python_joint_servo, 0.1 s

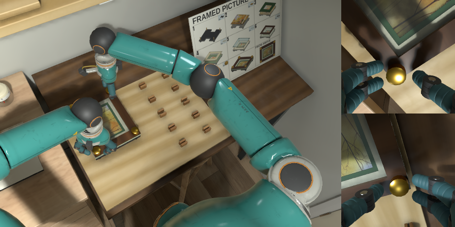R joints 106 29 -63 51 80 -94 57, 637 -60 874, 0 1 -100, 97 -24 0, 35, tips 0 -27 146, 12 25 147, -12 25 147. L joints 124 52 -98 107 -79 71 -52, 462 73 871, 1 1 -100, -64 -77 -1, 35, tips 0 26 146, 12 -26 147, -12 -26 146. Torso joints 408. Base. Camera 107 139 1728, 36 -33 -87, -54 -83 10
right.servo_j([1.847, 0.507, -1.100, 0.887, 1.403, -1.646, 1.001])
right.gripper.move(0.035)
right.move_thumb(0.000, -0.027, 0.146)
right.move_index(0.012, 0.025, 0.147)
right.move_middle(-0.012, 0.025, 0.147)
left.servo_j([2.157, 0.900, -1.713, 1.868, -1.377, 1.235, -0.904])
left.gripper.move(0.035)
left.move_thumb(0.000, 0.026, 0.146)
left.move_index(0.012, -0.026, 0.147)
left.move_middle(-0.012, -0.026, 0.146)
torso.move(0.408)
base.move(0.000, 0.000, 0.000)

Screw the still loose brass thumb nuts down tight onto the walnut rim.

right.servo_j([1.878, 0.520, -1.145, 0.887, 1.449, -1.635, 0.481])
right.move_thumb(0.000, -0.027, 0.145)
right.move_index(0.012, 0.025, 0.146)
left.servo_j([2.208, 0.905, -1.758, 1.873, -1.350, 1.205, -0.389])
left.move_thumb(0.000, 0.027, 0.145)
torso.move(0.405)
